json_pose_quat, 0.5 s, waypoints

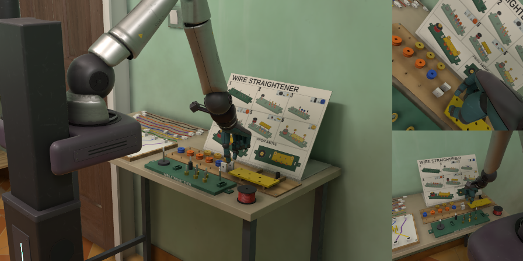R 532 -48 61, -1 0 -100, 98 19 -1, 11, tips 15 28 125, 15 66 126, 6 43 74, -10 40 66, -21 39 59. Base. Camera -634 -1068 632, 67 68 -30, 71 -70 0
{"arm": {"position": [0.532, -0.048, 0.061], "rotation": [0.003, -0.635, -0.772, 0.002], "gripper": 0.011, "thumb": [0.015, 0.028, 0.125], "index": [0.015, 0.066, 0.126], "middle": [0.006, 0.043, 0.074], "ring": [-0.010, 0.040, 0.066], "little": [-0.021, 0.039, 0.059]}, "base": [0.000, 0.000, 0.000]}

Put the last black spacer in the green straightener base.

{"arm": {"position": [0.606, -0.176, 0.050], "rotation": [0.000, -0.703, -0.711, 0.001], "middle": [0.006, 0.044, 0.074], "little": [-0.021, 0.039, 0.060]}}
